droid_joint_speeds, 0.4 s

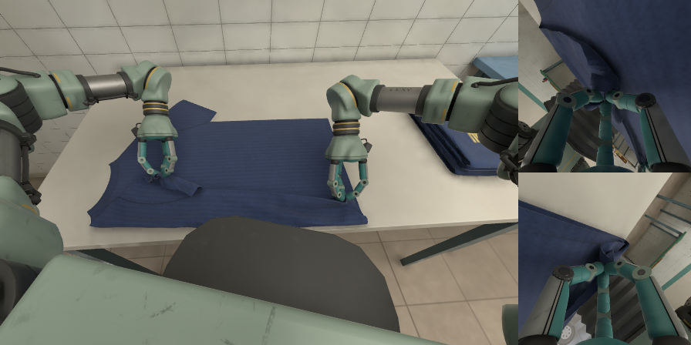R joints 94 20 -113 83 -97 127 -2, 385 -142 36, -69 -18 -70, -67 -18 71, 2, tips 0 -10 143, 7 3 143, -8 2 143. L joints 89 53 -106 86 -106 136 -4, 357 332 38, -72 -19 -67, 65 17 -74, 2, tips 0 9 143, 8 -4 143, -8 -3 143. Torso joints 265. Base. Head 11 54. Camera 98 16 490, 57 11 -82, 20 -98 0

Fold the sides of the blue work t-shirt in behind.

[0.00, 0.01, 0.00, 0.01, 0.00, 0.00, 0.00, 0.94, 0.000, 0.000, 0.000, 0.000, 0.000, 0.000, 0.000, 0.000, 0.000, 0.15, 0.16, 0.08, 0.35, 0.05, 0.10, 0.20, 0.94, 0.000, 0.000, 0.000, 0.000, 0.000, 0.000, 0.000, 0.000, 0.000, 0.000, 0.000, 0.000, 0.000, 0.00, 0.00]
